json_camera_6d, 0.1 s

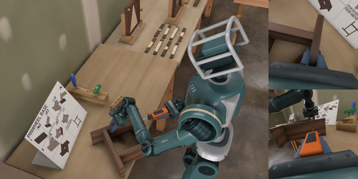R 146 157 1794, -91 31 -27, -41 -69 60, 42. L -136 230 1685, -50 75 43, -42 -65 64, 22. Base. Camera 2240, -2 -71 -71
{"right": {"position": [0.146, 0.157, 1.794], "rotation": [0.001, -0.655, -0.756, -0.413, -0.689, 0.596], "gripper": 0.042}, "left": {"position": [-0.136, 0.230, 1.685], "rotation": [-0.756, -0.139, -0.640, -0.419, -0.647, 0.637], "gripper": 0.022}, "base": [0.000, 0.000, 0.000]}

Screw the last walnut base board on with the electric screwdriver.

{"right": {"position": [0.151, 0.155, 1.796], "rotation": [-0.005, -0.659, -0.752, -0.411, -0.684, 0.603], "gripper": 0.032}, "left": {"position": [-0.132, 0.231, 1.689], "rotation": [-0.763, -0.147, -0.629, -0.409, -0.644, 0.646], "gripper": 0.000}, "base": [0.000, 0.000, 0.000]}
